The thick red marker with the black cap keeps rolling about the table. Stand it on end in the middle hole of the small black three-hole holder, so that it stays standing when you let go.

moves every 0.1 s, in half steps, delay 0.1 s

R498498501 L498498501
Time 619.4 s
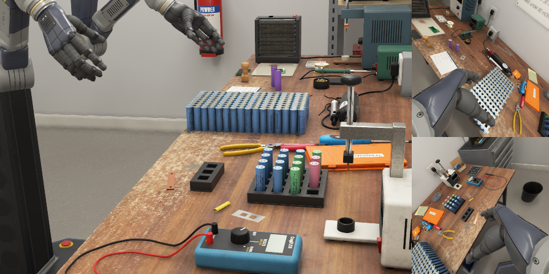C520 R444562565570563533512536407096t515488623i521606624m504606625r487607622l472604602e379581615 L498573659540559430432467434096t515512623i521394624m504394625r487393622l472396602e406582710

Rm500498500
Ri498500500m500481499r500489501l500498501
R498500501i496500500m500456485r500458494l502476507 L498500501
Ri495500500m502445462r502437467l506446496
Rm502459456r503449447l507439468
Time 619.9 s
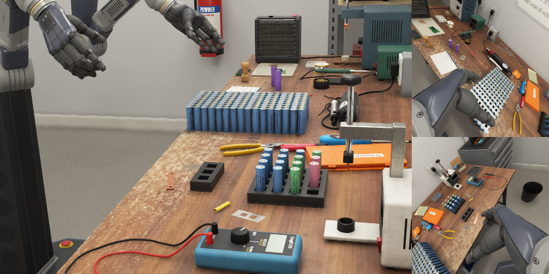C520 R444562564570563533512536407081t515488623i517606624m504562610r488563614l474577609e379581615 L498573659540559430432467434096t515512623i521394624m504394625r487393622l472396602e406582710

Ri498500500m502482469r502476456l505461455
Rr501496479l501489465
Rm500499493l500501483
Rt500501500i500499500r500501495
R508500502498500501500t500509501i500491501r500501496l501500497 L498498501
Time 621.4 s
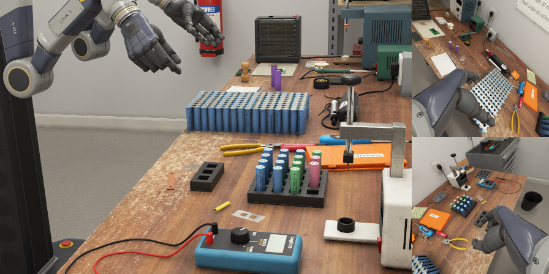C520 R490573572563575519504521402020t515522624i516571625m506543575r490540566l479539560e397581599 L498569659540559430433467434096t515512623i521394624m504394625r487393622l472396602e409582708

R610522521486504508500t501509498i501488498m500500498r500500499l500500499 L498486501
R610522521488504507500t500501500i500499500m501500500 L498486501
R610522521488504507500 L498486501
R608522522488504507500m500500501 L498486501
R608522522488504507500r500500501l500500501e589446496 L498488501
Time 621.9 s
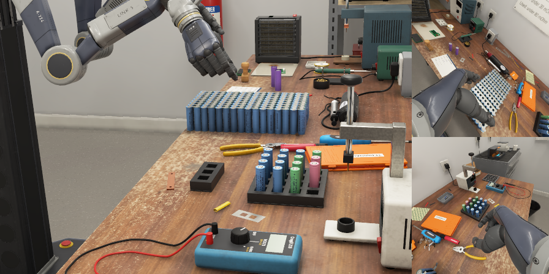C520 R521579578557582507500508400017t515524624i515569625m507543574r490540566l479539559e421572595 L498565659540559430433467434096t515512623i521394624m504394625r487393622l472396602e412582706

R599522519490504506500 L498490501
R587518514492502505500 L498492501
R567514513493502504500 L496492500
R547510508495502503500 L496494500
R526506505
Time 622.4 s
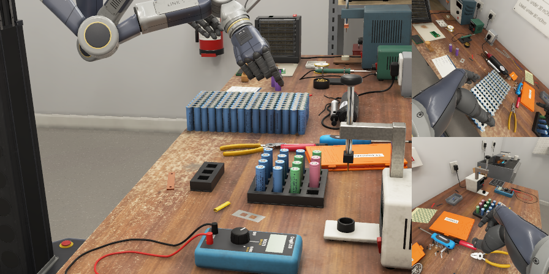C520 R543584582553585498497500400018t515524624i515569625m506543574r490540567l479539560e440557598 L498563659540559430433467434096t515512623i521394624m504394625r487393622l472396602e413582705

hold
hold
hold
R497500499
hold
L498498501
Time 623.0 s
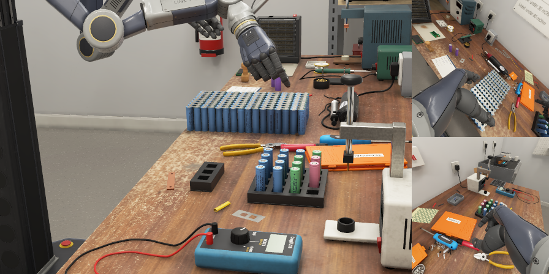C520 R544585582553585498497500400018t515524624i515569625m506543574r490540567l479539560e441556598 L498563659540559430432467434096t515512623i521394624m504394625r487393622l472396602e414582705

hold
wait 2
R497502499 L497502499
R498514501e504512500 L497514499e502516499
R498530501e504530500 L497530499e502534499
R497542499e503540501 L498544501e498542501
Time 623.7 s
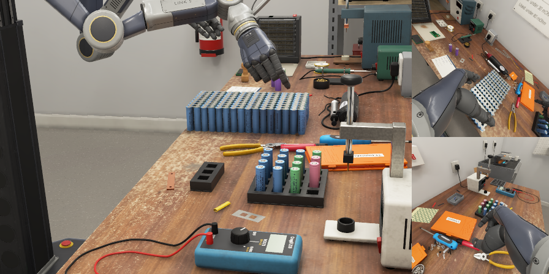C520 R544588582553585498497500400018t515524624i515569625m506543574r490540567l479539560e441559598 L498566659540559430432467434096t515512623i521394624m504394625r487393622l472396602e413585705

R497548499e501540502 L498548501e493542504
R498546501e501538502 L497548502e493540504
R498540501500500500500e503536501 L497542499e498540501
R498534501e503536501 L497536499e503540498
R497536499e503538501 L497536499e503540498
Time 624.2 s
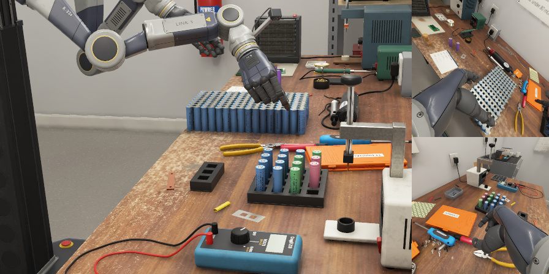C520 R544600582553585498497500400018t515524624i515569625m506543574r490540567l479539560e441571598 L498578659540559430432467434096t515512623i521394624m504394625r487393622l472396602e412596706

R497538499e502538499 L498538501e503540498
R497538499e502538499 L498536501e503540498
R498534501e503538501 L498536501e505540497
R498526501e504536500 L498528501e512540493
R498512501e504522500 L498514501e512526493
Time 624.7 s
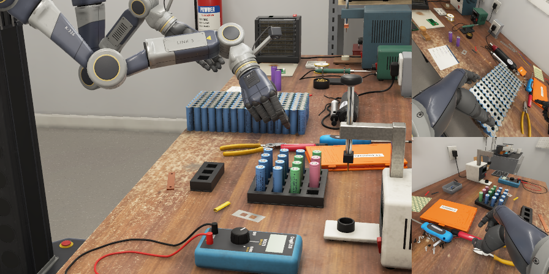C520 R544611582553585498497500400018t515524624i515569625m506543574r490540567l479539560e441582598 L498589659540559430433467434096t515512623i521394624m504394625r487393622l472396602e413608706

L497502499
hold
hold
hold
R502514499
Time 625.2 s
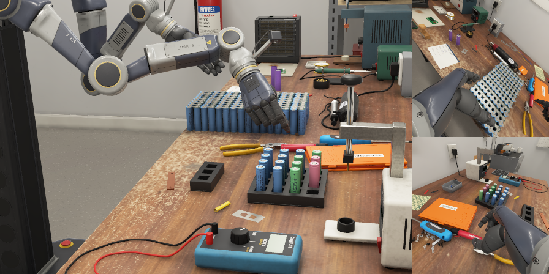C520 R544611582553585498497500400018t515524624i515569625m506543574r490540567l479539560e441582598 L498590659540559430432467434096t515512623i521394624m504394625r487393622l472396602e414609705

R508526497
R512536500
R512542500
R511540498
R509532499
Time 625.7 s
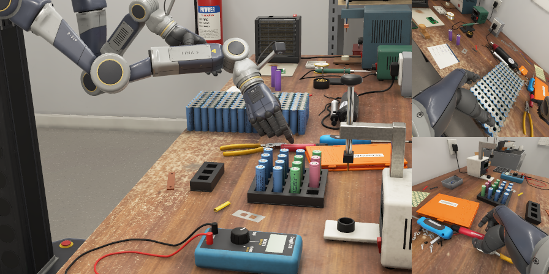C520 R547620581553585498497500400018t515524624i515569625m506543574r490540567l479539560e443580600 L498590659540559430432467434096t515512623i521394624m504394625r487393622l472396602e414609705

R504520500
R500512500
R500504500
R498502501
hold
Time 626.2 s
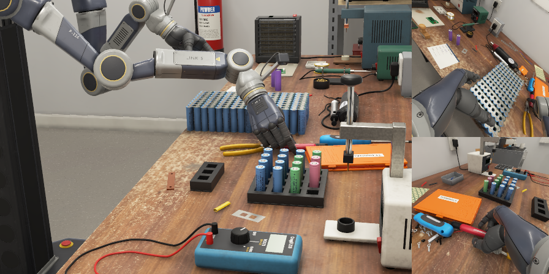C520 R549624581553585498497500400017t515524624i515569625m506543574r490540567l479539560e444579600 L498590659540559430432467434096t515512623i521394624m504394625r487393622l472396602e414609705

L500500500
Rt500504500i500496500
Rt500505500i500495500
Ri500495500
Rt499505500i500495500
Rt499504500i500495500
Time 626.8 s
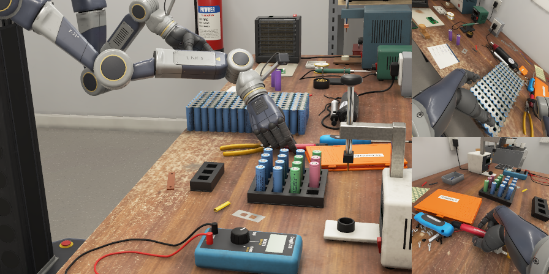C520 R549625582553585498497500400011t516528624i515565626m506543574r490540567l479539560e444579600 L498590659540559430432467434096t515512623i521394624m504394625r487393622l472396602e414609705

Rt499504500i500494500
Rt499505500i500494500
Rt499505500i500498500
Rt500504498i501495498m500500499r500500499l500500499
Rt500506498i501493498m500500497r500500497l501500497
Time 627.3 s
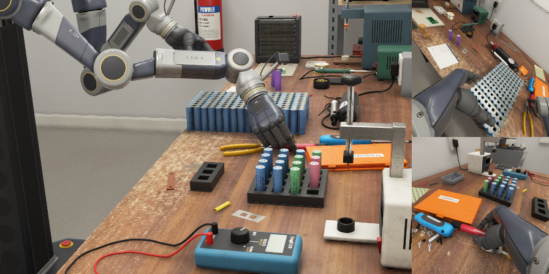C520 R549624581553585498497500400006t516531625i515561626m506543574r490540567l479539560e444579600 L498590659540559430432467434096t515512623i521394624m504394625r487393622l472396602e414609705

Ri501493498
R496494498t499508498i501492498m500500497r500500497l501500497
R496484498m500500497r500500497l500500498
R496464498t500506499i501494499m500500497l500501498
R493450497m500500497r500501498
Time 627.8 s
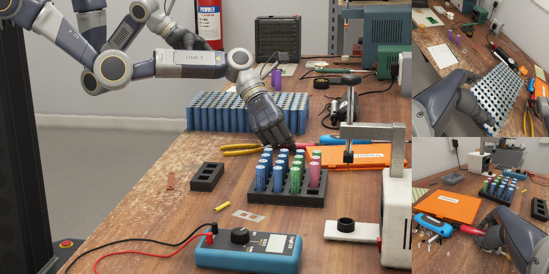C520 R548622581553585498497500400006t515531624i516560626m506544570r490540562l479539556e444580600 L498590659540559430432467434096t515512623i521394624m504394625r487393622l472396602e414609705

R489442493497496502500
R485442491492492505500r500501499
R485452491486486508500
R488466491483482511500
R489474493483482511500
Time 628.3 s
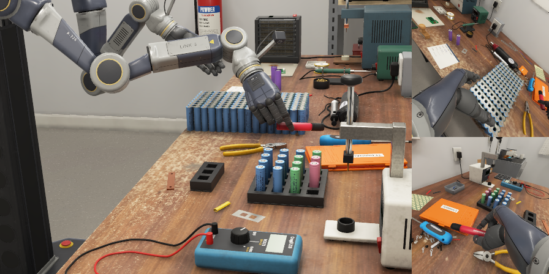C520 R545609579549587496505492400006t515531625i516560626m506544568r490541561l479540555e442581596 L498590659540559430432467434096t515512623i521394624m504394625r487393622l472396602e414609705

R489478493485484510500
R489480493488490507500
R490482492493494504500
hold
R496496498t502507498
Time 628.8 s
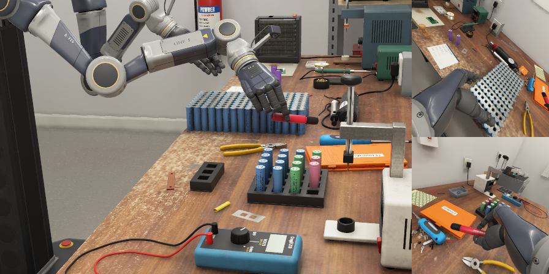C520 R543604577543590491517483403006t515531625i516560626m506544568r490541561l479540555e440583594 L498590659540559430432467434096t515512623i521394624m504394625r487393622l472396602e414609705

hold
R498498501
hold
hold
hold
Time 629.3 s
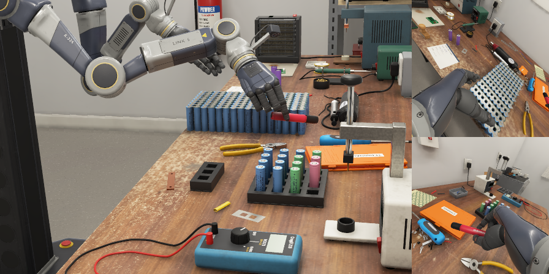C520 R543604577543590491517483403006t516531625i516560626m506544568r490541561l479540555e440583594 L498590659540559430432467434096t515512623i521394624m504394625r487393622l472396602e414609705

R497496502
hold
hold
hold
R492488495492492503500
R484474489485484507500
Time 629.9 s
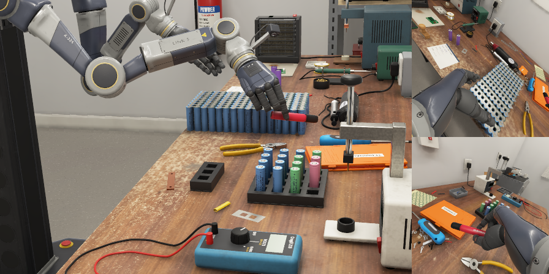C520 R542603577543590490519481404006t516531625i516560626m506544568r490541561l479540555e440583594 L498590659540559430432467434096t515512623i521394624m504394625r487393622l472396602e414609705

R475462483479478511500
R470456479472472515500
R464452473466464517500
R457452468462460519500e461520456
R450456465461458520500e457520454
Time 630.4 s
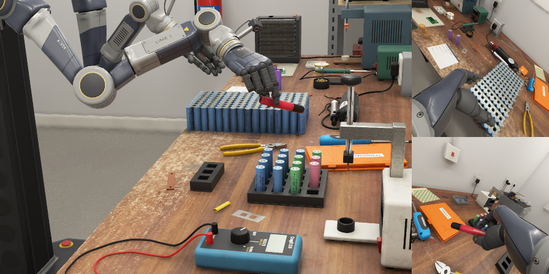C520 R533591569534591476549461422006t516531625i516560626m506544568r490541561l479540555e432588585 L498590659540559430432467434096t515512623i521394624m504394625r487393622l472396602e414609705

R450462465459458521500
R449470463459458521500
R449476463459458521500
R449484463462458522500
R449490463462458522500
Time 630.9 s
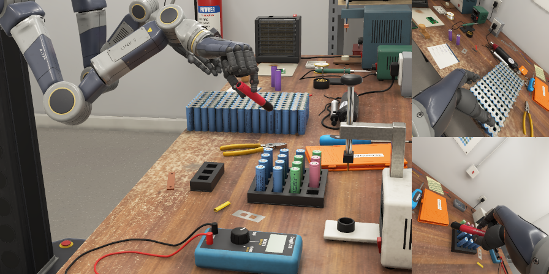C520 R519583559531584455581452466005t516531625i516560626m506544568r490541561l479540555e417594576 L498590659540559430432467434096t515512623i521394624m504394625r487393622l472396602e414609705

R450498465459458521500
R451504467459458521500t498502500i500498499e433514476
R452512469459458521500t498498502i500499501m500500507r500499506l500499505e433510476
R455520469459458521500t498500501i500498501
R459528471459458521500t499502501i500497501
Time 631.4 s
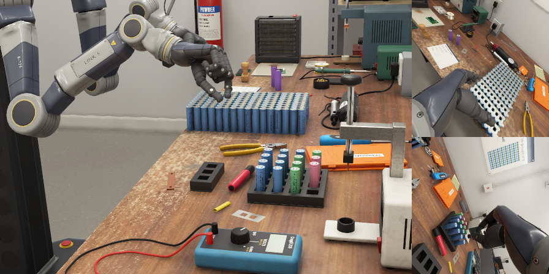C520 R507585549537570438593467518000t515536624i516554626m506543573r490540565l479539559e399598570 L498590659540559430432467434096t515512623i521394624m504394625r487393622l472396602e414609705

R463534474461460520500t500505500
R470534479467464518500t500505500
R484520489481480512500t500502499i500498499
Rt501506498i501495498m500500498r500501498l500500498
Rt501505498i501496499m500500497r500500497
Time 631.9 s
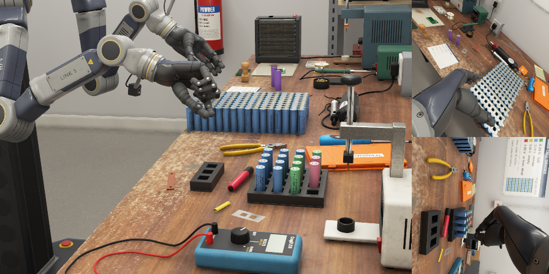C520 R501591544545560433588486546000t515538625i517549625m506544574r490540566l479539560e388598568 L498590659540559430432467434096t515512623i521394624m504394625r487393622l472396602e414609705

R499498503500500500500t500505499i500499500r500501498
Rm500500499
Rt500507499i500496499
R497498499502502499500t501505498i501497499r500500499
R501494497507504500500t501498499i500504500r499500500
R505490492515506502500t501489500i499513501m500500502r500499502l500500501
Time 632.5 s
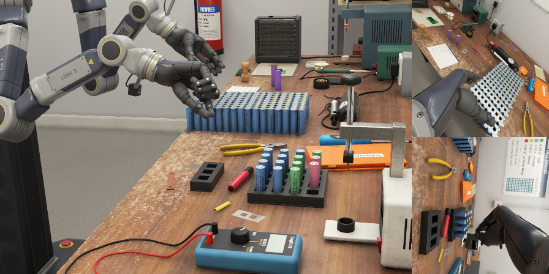C520 R501591544544560434588485545000t515540625i517551626m506544572r490541564l478539558e389598567 L498590659540559430432467434096t515512623i521394624m504394625r487393622l472396602e414609705

R506488487523510502500t500486500i498517500r500500502l500500502
R507488481530514503500m500500502r500500502
R510488475538516505500
R512490469543518504500
R512492469543520504500
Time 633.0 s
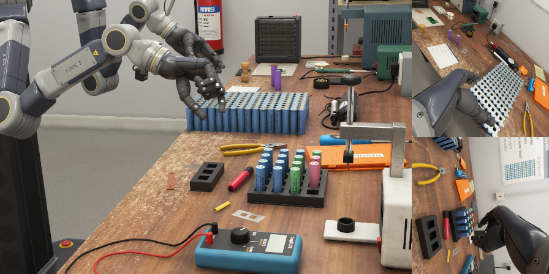C520 R503589539535578448593478529015t515526624i515568626m506544574r490540566l478539560e397592560 L498590659540559430432467434096t515512623i521394624m504394625r487393622l472396602e414609705

R512498469543520504500
R512502467543520504500
R511508465543520504500
R510514468543518504500
R510520470543518504500
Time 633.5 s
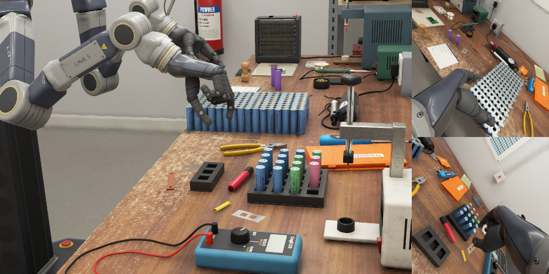C520 R506591530524595480597476500016t515526624i515568626m506544574r490540566l478539560e404586555 L498590659540559430432467434096t515512623i521394624m504394625r487393622l472396602e414609705

R509526473543520504500
R509530476543520504500e518484491
R509536480543518504500e516484492
R508540483540518503500
R507544489538518505500
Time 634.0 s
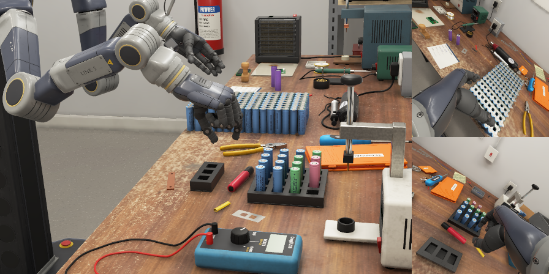C520 R509600525519597517596485474016t515526624i515568626m506544574r490540566l478539560e410582554 L498590659540559430432467434096t515512623i521394624m504394625r487393622l472396602e414609705

R504544495535516504500
R502538499527514502500
R502530503520512502500
R502520503514508500500
R499510503507504500500
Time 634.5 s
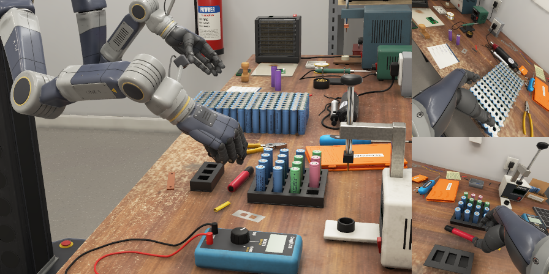C520 R511610525521589540591497459016t515526624i515568626m506544574r490540566l478539560e412582555 L498590659540559430432467434096t515512623i521394624m504394625r487393622l472396602e414609705

R498504501503500501500
hold
R499496503500500500500
hold
hold
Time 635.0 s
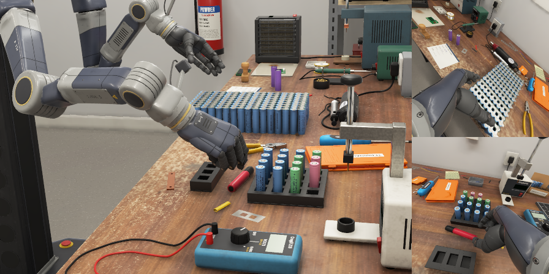C520 R511611524521588542591498459016t515526624i515568626m506544574r490540566l478539560e413581555 L498590659540559430432467434096t515512623i521394624m504394625r487393622l472396602e414609705

hold
R500510507
R502524511
R504536514
R505540516
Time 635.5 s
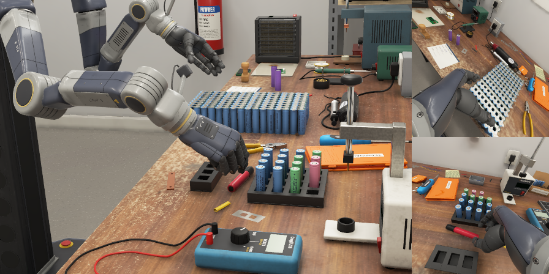C520 R512616526521588542591498459016t515526624i515568626m506544574r490540566l478539560e413583557 L498590659540559430432467434096t515512623i521394624m504394625r487393622l472396602e414609705

R504538514
R502532511
R500520507
R500512504
hold
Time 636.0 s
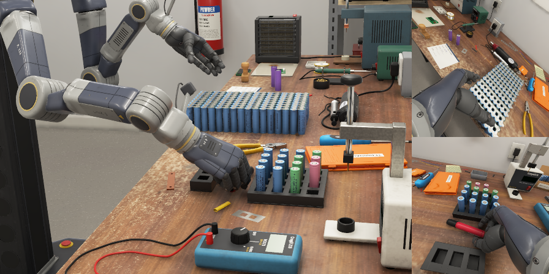C520 R513624528521588542591498459016t515525624i515568626m506544574r490540566l478539560e413585559 L498590659540559430432467434096t515512623i521394624m504394625r487393622l472396602e414609705

hold
Rt500504500i500496500
Rt500505500i500495500
Rt500505500i500495500
Rt499505500i500495500
Rt499504500i500495500
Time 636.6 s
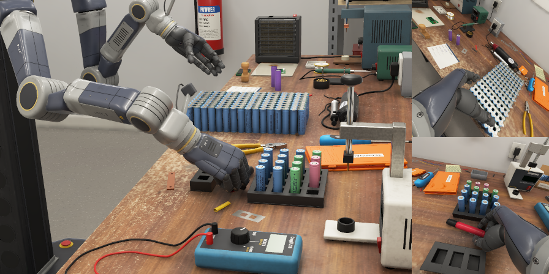C520 R513624528521588542591499459009t516529624i515564626m506544574r490540566l478539560e413585559 L498590659540559430432467434096t515512623i521394624m504394625r487393622l472396602e414609705

Rt499505500i500494500
Rt499501499i500497499
Rt500506498i501494498m500500499r500500499l501500499
Ri501494498m500500497r500500497l501500497
R498490504t500505499i501495499
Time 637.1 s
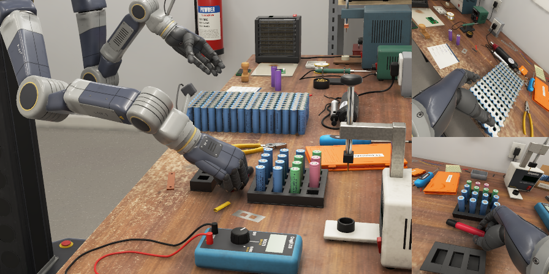C520 R513624528521588542591499459006t516531624i516560626m506544573r490540565l479539559e413585559 L498590659540559430432467434096t515512623i521394624m504394625r487393622l472396602e414609705

R498478504m500500497r500500497l500500497
R496460505t500505499m500500497r500500497
R494444506497500499500t500506499m500500497r500501498l500501498
R489436512493496500500e488494489
R484436517484492501500e485496488
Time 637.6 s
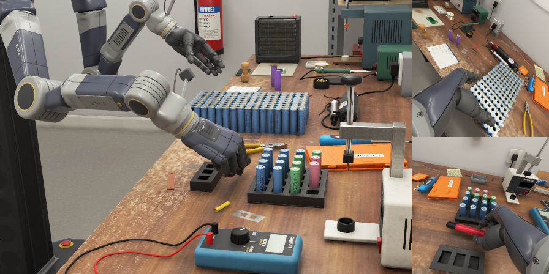C520 R511614530520589540591497460006t515531625i516560626m507544569r490541561l479540555e411585558 L498590659540559430432467434096t515512623i521394624m504394625r487393622l472396602e414609705

R484446517478492499500
R487462517478490499500
R491472515484492501500
R491478512490496499500
R493488507
